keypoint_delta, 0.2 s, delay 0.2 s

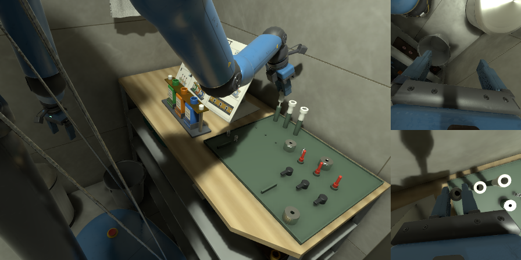R 345 418 803, 44 88 20, 41 0 -91, 26. L -579 684 842, 0 100 0, -92 0 40, 94. Base. Camera 1290, 2 61 79, 100 -2 0

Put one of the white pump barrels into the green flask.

R475402498504500490495500510 L500500500 B500500500
